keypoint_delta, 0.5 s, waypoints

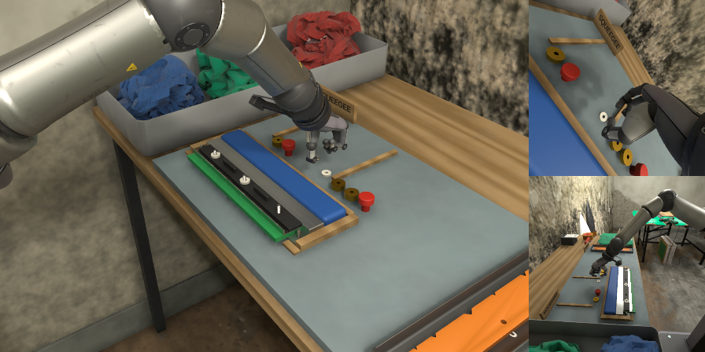R 92 526 820, -1 100 0, 71 1 71, 12, tips 14 22 91, 14 57 92, 6 36 62, -9 34 55. Base. Camera 582, -2 57 82, 100 3 0

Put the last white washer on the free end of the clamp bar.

R509537500499499495502499504t500500500i500500500m500501499r500500500 B500500500
